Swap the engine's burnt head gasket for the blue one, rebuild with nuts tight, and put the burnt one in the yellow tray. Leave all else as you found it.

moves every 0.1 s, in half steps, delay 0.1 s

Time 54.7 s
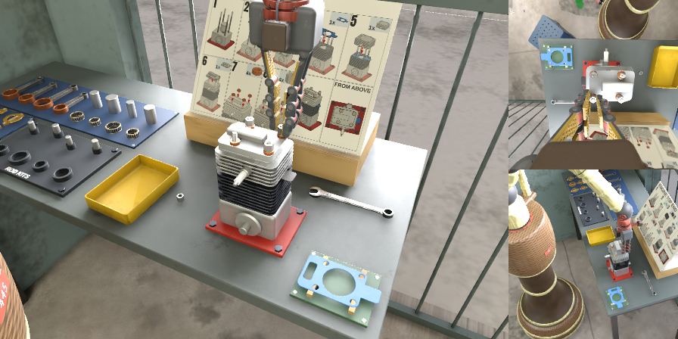C539 R512581381500600500409500542012e451434342

hold
R498496496500492500500
R498496496500452500500
R498496496500406500500
R498496496500380500500
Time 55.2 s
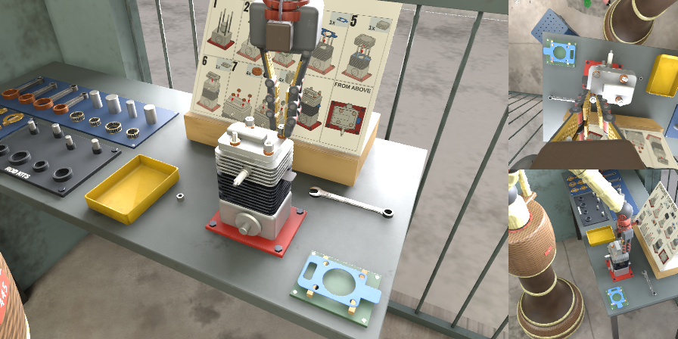C539 R512581380500600500401500512012e451434342

R498496496500374500500
R498496496500374500500
R497496497500374500500
R497496497500374500500
R497496497500374500500
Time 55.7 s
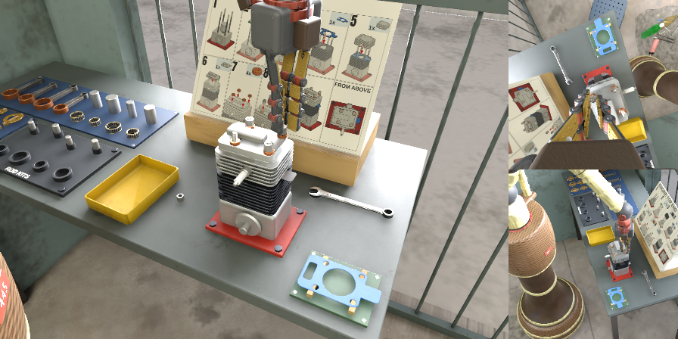C539 R512581380500600500435500424012e451434342

R497496497500374500500
R497496497500374500500
R497496497500372500500
R498496496500372500500
R498496496500374500500
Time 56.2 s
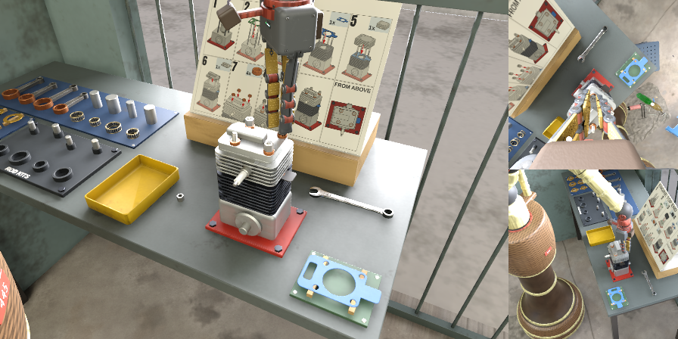C539 R513581381500600500537500407012e451434342

R498496496499374499500
R498496496499374499500
R498496496499374499500
R498496496500374500500
R498496496500374500500
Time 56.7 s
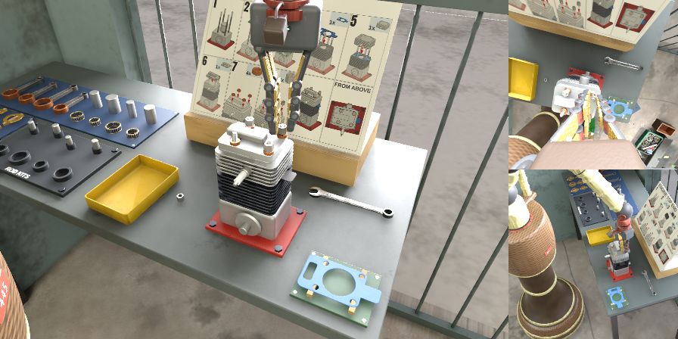C539 R512581381500600500599500490012e451434342

R498496496499374499500
R498496496499372499500
R498496496499372499500
R498496496500374500500
R498496496500374500500
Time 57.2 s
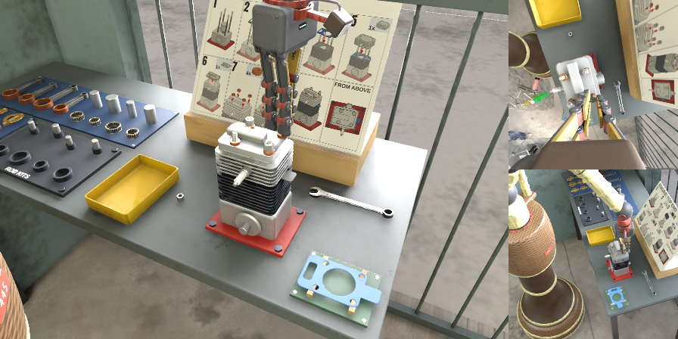C539 R512581381500600500555500584012e451434342

R498496496499382499510
R498496496499422499508
R498496496500466500500
hold
hold
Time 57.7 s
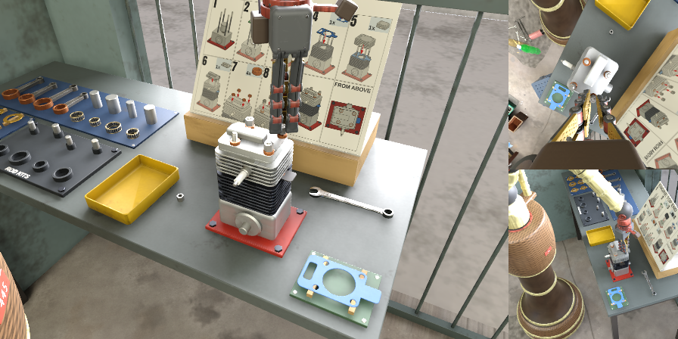C539 R512581381500600500490500599013e451434342

hold
R499496499500510500500
R499496499500550500500
R499498499501594499500
R500498497501620499500
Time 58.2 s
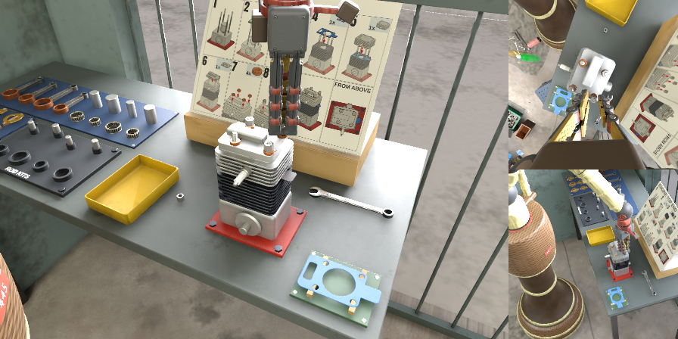C539 R512581380500600500511500599020e451434342

R498496496500626500500
R498496496500626500500
R499496499500626500500
R499498499500626500500
R499496499500626500500
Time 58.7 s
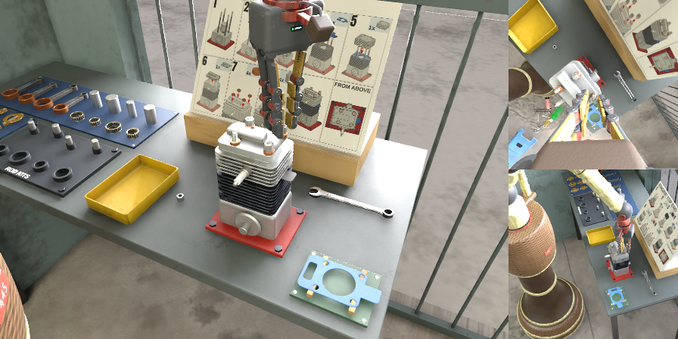C539 R512581380500600500593500537020e451434342

R498496496500626500500
R498496496500626500500
R498496496503626500500
R499498499503626500500
R499496499500626500500
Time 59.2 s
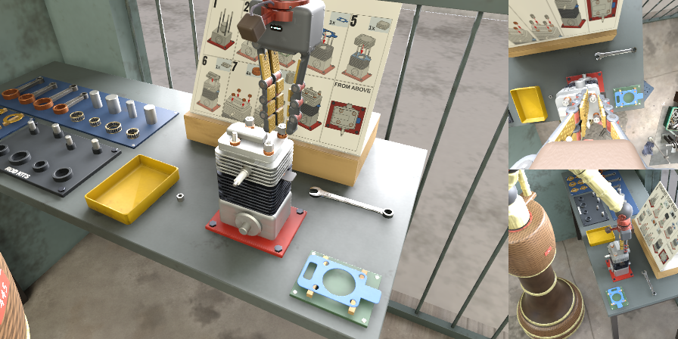C539 R512581380500600500576500435020e451434342

R497496497500626500500
R499496499500628500500
R498498496501628501500
R500496497501626501500
R498496496500626500500
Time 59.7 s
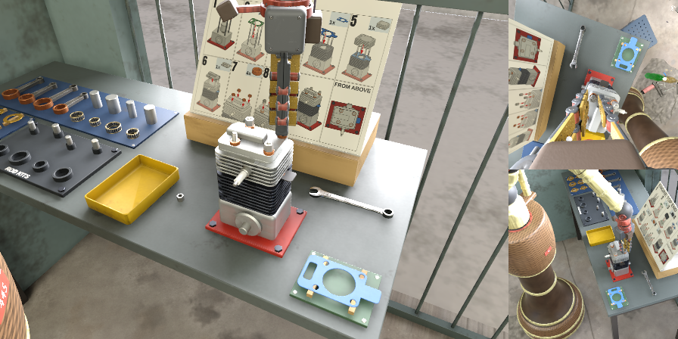C539 R512581380500600500477500403020e451434342

R497496497500626500500
R497498497501626499500
R499498499501626499500
R500496497500626500500
R500496497500626500500
